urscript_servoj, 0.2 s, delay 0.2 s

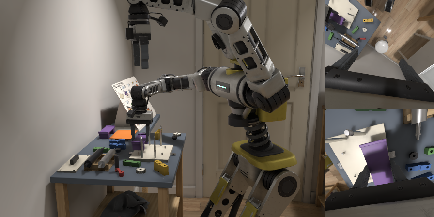R joints 69 63 -75 118 -100 91 -13, 384 -260 73, 0 0 -100, 91 -41 0, 53. L joints 148 9 -128 63 -31 101 -140, 439 80 433, 0 0 -100, 0 100 0, 110. Torso joints 373. Base. Camera 653 1114 511, -26 -94 -21, -96 27 -2
servoj([1.2118, 1.1025, -1.3069, 2.0514, -1.7416, 1.5880, -0.2242]) # right
rq_move(132) # right
servoj([2.5827, 0.1524, -2.2261, 1.1004, -0.5326, 1.7543, -2.4466]) # left
rq_move(0) # left
set_torso([0.373])
set_base([0.000, 0.000, 0.0000])

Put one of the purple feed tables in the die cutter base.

servoj([1.1954, 1.1016, -1.3118, 2.0443, -1.7536, 1.5666, -0.2209]) # right
rq_move(155) # right
set_base([0.000, 0.000, -0.0001])
